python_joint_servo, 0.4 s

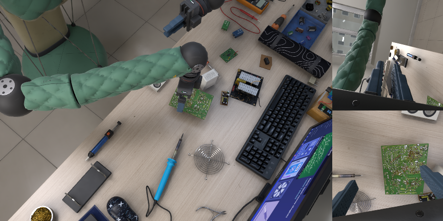R joints 93 18 -86 79 87 -96 31, 887 38 131, 5 -5 -100, -51 86 -7, 110. L joints 55 50 -43 110 -44 56 -144, 717 122 247, -9 -99 -14, 1 14 -99, 16. Torso joints 473. Base. Camera 1111 -374 1036, -23 33 -92, 72 69 7
right.servo_j([1.615, 0.312, -1.493, 1.387, 1.514, -1.683, 0.536])
right.gripper.move(0.110)
left.servo_j([0.968, 0.869, -0.749, 1.918, -0.774, 0.984, -2.516])
left.gripper.move(0.016)
torso.move(0.473)
base.move(0.000, 0.000, 0.000)

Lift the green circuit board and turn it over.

right.servo_j([1.589, 0.204, -1.508, 1.272, 1.476, -1.693, 0.697])
left.servo_j([0.972, 0.868, -0.751, 1.919, -0.777, 0.982, -2.512])
torso.move(0.472)
base.move(0.000, 0.000, -0.001)
